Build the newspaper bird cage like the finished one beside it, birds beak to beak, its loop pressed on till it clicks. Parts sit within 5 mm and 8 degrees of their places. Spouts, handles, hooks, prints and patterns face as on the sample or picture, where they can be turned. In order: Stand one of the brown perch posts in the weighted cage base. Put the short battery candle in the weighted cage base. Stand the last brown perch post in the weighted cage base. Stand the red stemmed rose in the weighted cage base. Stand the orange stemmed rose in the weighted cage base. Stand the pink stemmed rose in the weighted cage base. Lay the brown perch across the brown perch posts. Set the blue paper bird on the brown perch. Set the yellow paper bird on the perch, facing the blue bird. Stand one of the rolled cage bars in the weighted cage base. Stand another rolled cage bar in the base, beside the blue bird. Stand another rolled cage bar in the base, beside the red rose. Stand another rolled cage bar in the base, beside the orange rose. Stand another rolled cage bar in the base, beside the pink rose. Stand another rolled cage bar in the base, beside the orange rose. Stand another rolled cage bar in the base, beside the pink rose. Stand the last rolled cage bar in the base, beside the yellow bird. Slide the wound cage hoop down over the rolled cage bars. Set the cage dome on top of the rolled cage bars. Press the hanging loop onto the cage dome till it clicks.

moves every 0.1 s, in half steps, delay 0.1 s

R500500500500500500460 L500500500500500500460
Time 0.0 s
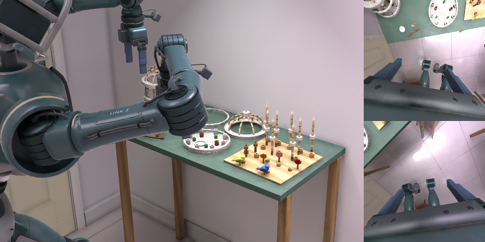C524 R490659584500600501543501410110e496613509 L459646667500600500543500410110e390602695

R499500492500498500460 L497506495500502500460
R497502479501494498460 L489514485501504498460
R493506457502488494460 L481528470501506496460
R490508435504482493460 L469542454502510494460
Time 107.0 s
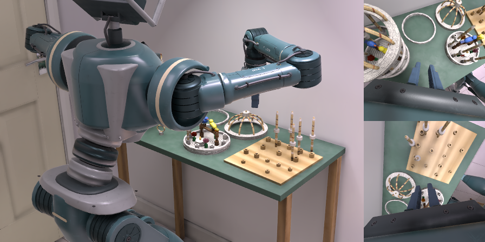C524 R556680667500600501479501402018e574625593 L475694712554584508516500401021e373634719

R572508491
R548510494
R528510495
R513506498
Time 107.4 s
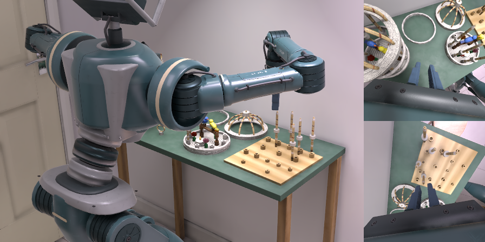C524 R568682665500600501479501402018e574627589 L475694712554584509516500401021e373634719

hold
hold
R499500502
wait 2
R499500502
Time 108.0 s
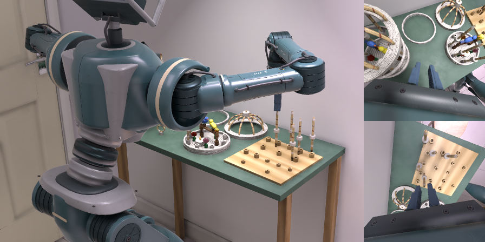C524 R568682665500600501479501402018e574627589 L475694712554584509516500401021e373634720

hold
hold
hold
R500510500
R500522500
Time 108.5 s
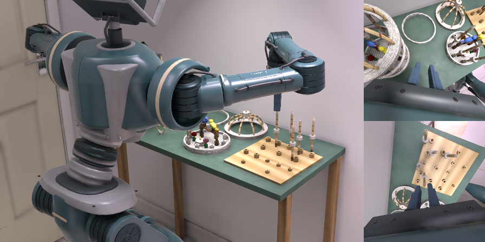C524 R568682666500600501479501402018e574627590 L475694712554584509516500401021e373634720

R500530500
R500534500
R500532500
R500530500
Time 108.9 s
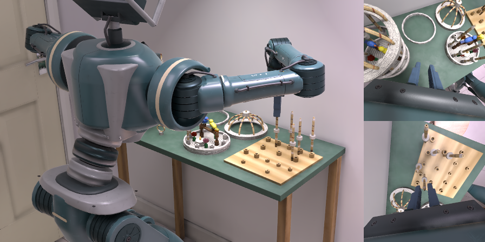C524 R568689666500600501479501402018e575630590 L475694712554584509516500401021e373634720

R500524500
R500518500
hold
hold
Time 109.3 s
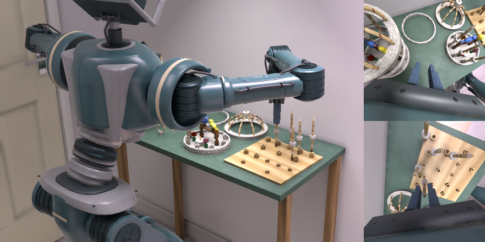C524 R568694666500600501479501402018e575632590 L475694712554584509516500401021e373634720

R500500500500500500490
hold
hold
hold
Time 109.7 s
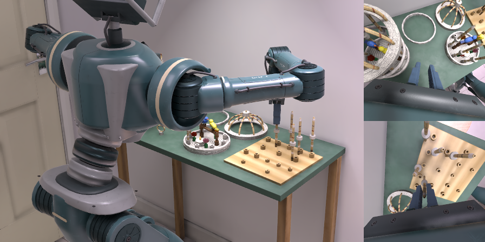C524 R568694666500600501479501402007e575632590 L475694712554584509516500401021e373634719

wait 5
R501500498
hold
hold
hold
R500486500
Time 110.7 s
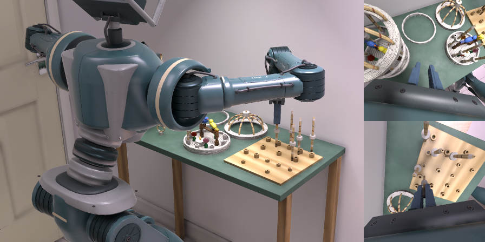C524 R568694665500600501479501402007e575632590 L475694712554584509516500401021e373634720

R499472502
R488468508
R471474515
R448480529
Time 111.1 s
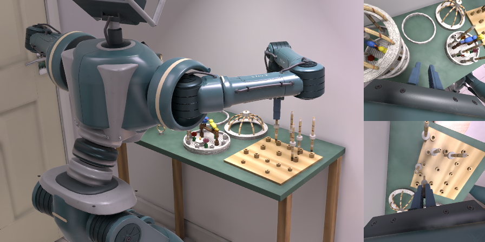C524 R566689667500600501479501402007e574630591 L475694712554584509516500401021e373634720

R428486540e488488548
R415492545e481486561
R413494548
R411496550
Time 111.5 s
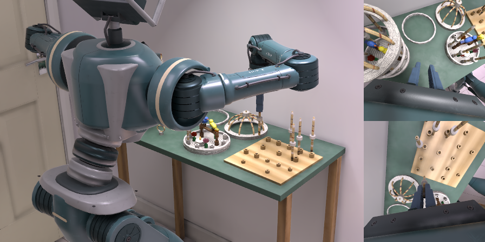C524 R550686675500600500479501402007e570627604 L475694712554584509516500401021e373634720

R411498550
R413500548
R418500545
R432504536
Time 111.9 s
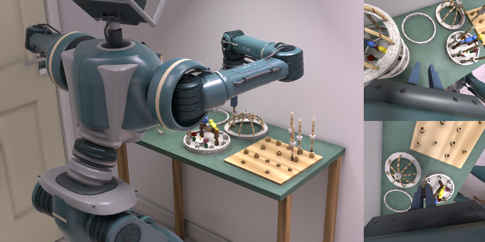C524 R530686686500600500479500402007e562627619 L475694712554584509516500401021e373634720

R447508528
R469512518
R485512508
R495508503
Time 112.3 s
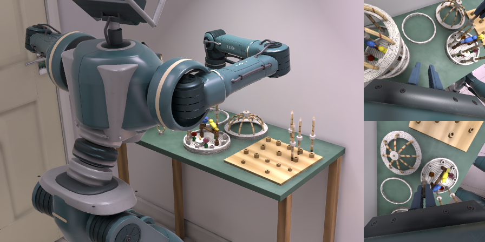C524 R520687691500600500479500402007e558629625 L475694712554584509516500401021e373634719

hold
hold
hold
R500504500
R500506500
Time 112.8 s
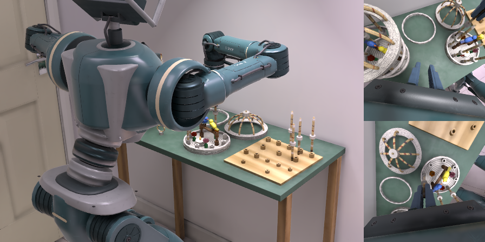C524 R520688692500600501479501402007e558629626 L475694712554584509516500401021e373634719

R500508500
R500508500
R500512500
R500516500
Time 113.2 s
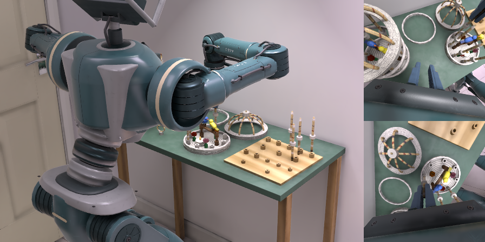C524 R520690692500600501479501402007e558630626 L475694712554584509516500401021e373634719

R500520500
R500524500
R500522500
R500516500
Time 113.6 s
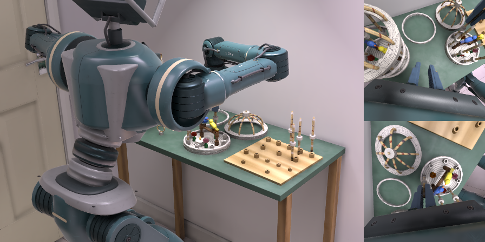C524 R520694692500600501479501402007e558632626 L475694712554584509516500401021e373634719

hold
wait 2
R501508498
R501502498500500500511
R500500500
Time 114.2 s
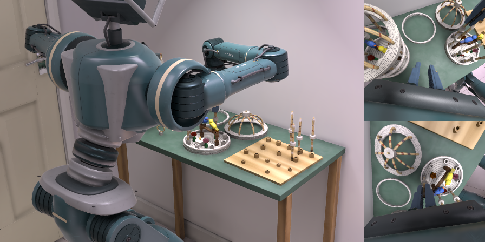C524 R520694692500600501479501402007e558632626 L475694712554584509516500401021e373634719

R500500500
hold
hold
hold
R500480500
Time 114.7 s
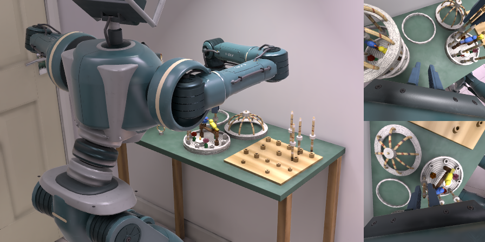C524 R520694692500600501479501402018e558632626 L475694712554584509516500401021e373634719

R500460500
R500450500
R504450498
R522462490
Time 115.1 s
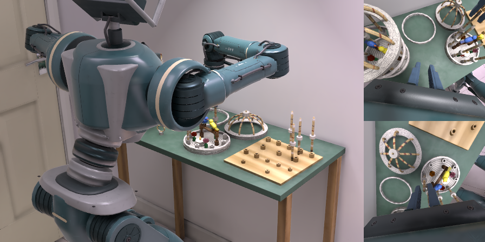C524 R520684691500600501479501402018e558627625 L475694712554584509516500401021e373634719

R544474480
R567486469
R588492460
R600496455
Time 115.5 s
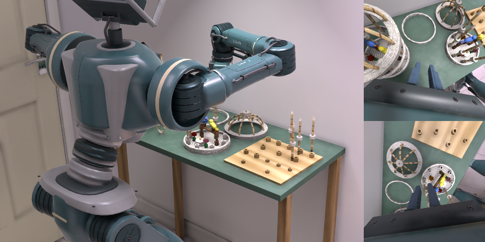C524 R535680685500600501479501402018e565625615 L475694712554584508516500401021e373634719

R602498453e535496430
R599500454
R600500455
R600502455
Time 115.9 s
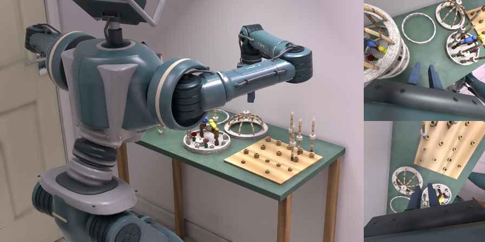C524 R554680676500600501479501402018e572626600 L475694712554584508516500401021e373634719

R598502455
R585504460
R570508468
R548510478
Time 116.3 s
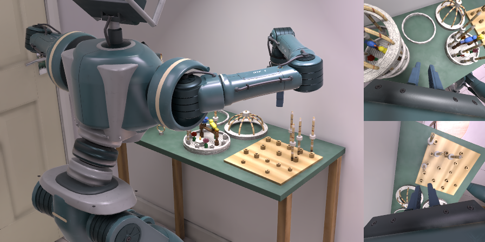C524 R574680667500600501479501402018e574627590 L475694712554584509516500401021e373634719

R527512487
R512508495
hold
hold
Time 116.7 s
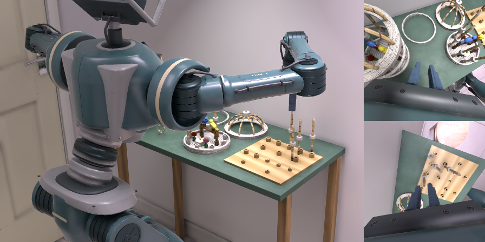C524 R580682665500600501479501402018e575628588 L475694712554584509516500401021e373634719

hold
R500510500
R500522500
R500530500
R500532500
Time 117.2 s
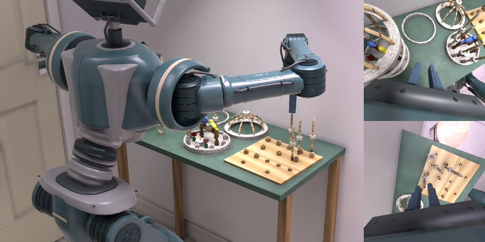C524 R580686665501600501479501402018e575630588 L475694712554584509516500401021e373634720

R500534500
R500532500
R500524500
R500516500
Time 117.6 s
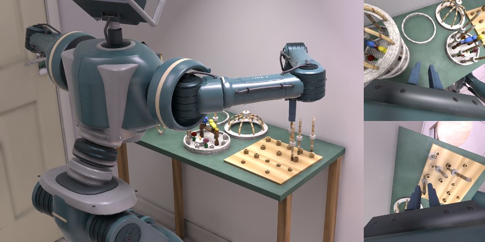C524 R580693665500600501479501402018e575633589 L475694712554584509516500401021e373634720

R500508500
hold
hold
R500500500499500502490
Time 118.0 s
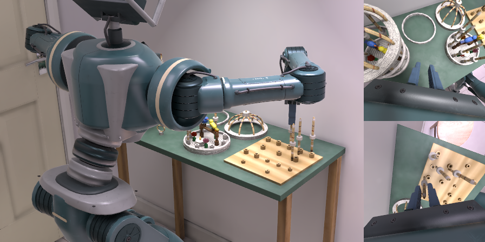C524 R580694665501600501479501402018e575633589 L475694712554584509516500401021e373634720

hold
R500500500500500500500
hold
hold
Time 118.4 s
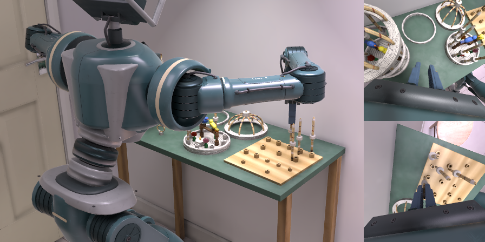C524 R580694664500600500479500402007e575633589 L475694712554584509516500401021e373634719

hold
R500484500
R497470500
R486468501
R470474501e500484497
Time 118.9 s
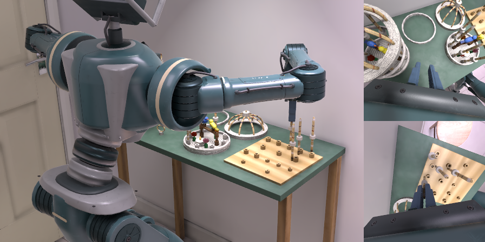C524 R579689665500600501479501402007e575631589 L475694712554584509516500401021e373634719

R442480500e499480502
R418482500e499484502
R405486499
R399490500
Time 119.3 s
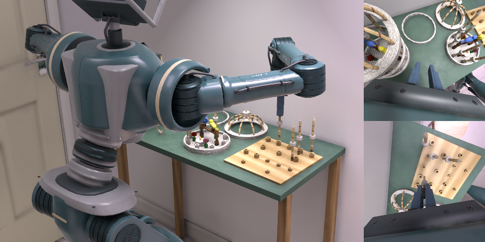C524 R565685665500600501479501402007e575628589 L475694712554584509516500401021e373634719

R397494500
R398492501
R399492500
R399494500
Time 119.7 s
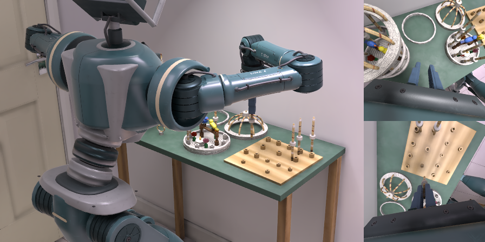C524 R540684664500600500479500402007e573627596 L475694712554584509516500401021e373634719

R398494501
R398494501
R402498500
R408504499e471490557
